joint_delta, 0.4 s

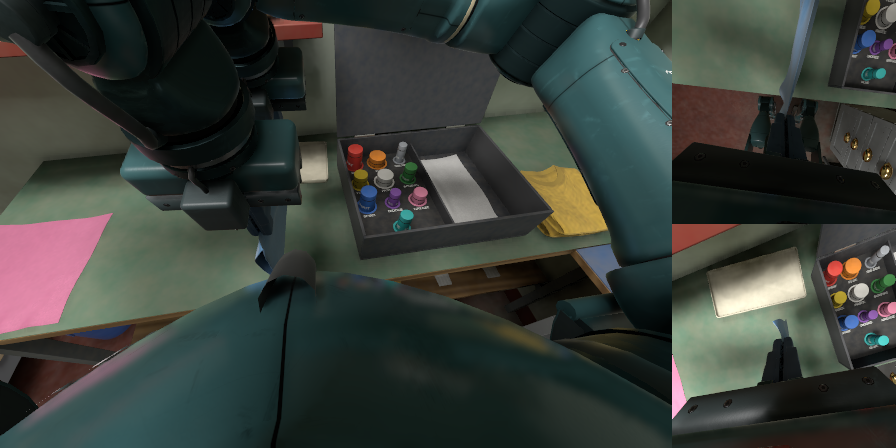R joints 101 8 -82 98 80 -100 -87, 443 36 236, 39 -4 -92, -9 -100 1, 2. L joints 117 26 -83 132 -68 89 -78, 267 52 239, 15 -1 -99, -9 -100 0, 2. Torso joints 364. Base. Head -8 55. Camera 101 -10 459, 57 -8 -82, -14 -99 0

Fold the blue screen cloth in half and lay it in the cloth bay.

R500500500500499500500503 L500500500499500500500502 B501477500 E500500
